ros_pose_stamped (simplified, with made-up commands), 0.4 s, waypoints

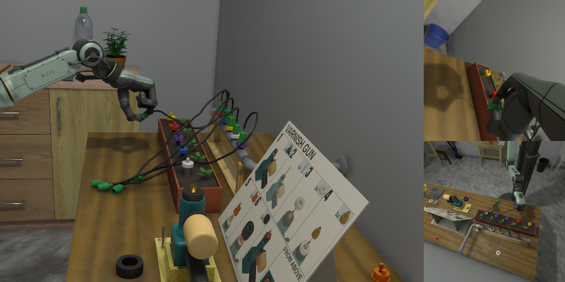R 178 529 125, 32 19 -93, -13 98 16, 4, tips 21 37 129, 25 67 131, 8 54 76, -13 52 67. Base. Camera 1332 -272 564, -69 64 -33, 66 74 7
pose: {position: {x: 0.1779, y: 0.5294, z: 0.1247}, orientation: {x: -0.051, y: 0.980, z: 0.089, w: 0.170}}
gripper: {position: 0.0040}
thumb: {thumb_x: 0.0214, thumb_y: 0.0374, thumb_z: 0.1288}
index: {index_x: 0.0251, index_y: 0.0668, index_z: 0.1315}
middle: {middle_x: 0.0082, middle_y: 0.0542, middle_z: 0.0758}
ring: {ring_x: -0.0134, ring_y: 0.0523, ring_z: 0.0669}
base: {forward: 0.0000, left: 0.0000, turn_left: 0.000}

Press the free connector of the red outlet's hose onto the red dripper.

pose: {position: {x: 0.1876, y: 0.5700, z: 0.1613}, orientation: {x: -0.121, y: 0.915, z: 0.137, w: 0.360}}
gripper: {position: 0.0000}
thumb: {thumb_x: 0.0244, thumb_y: 0.0544, thumb_z: 0.1208}
index: {index_x: 0.0280, index_y: 0.0500, index_z: 0.1216}
middle: {middle_x: 0.0082, middle_y: 0.0534, middle_z: 0.0763}
ring: {ring_x: -0.0134, ring_y: 0.0523, ring_z: 0.0668}
base: {forward: -0.0001, left: 0.0000, turn_left: 0.000}
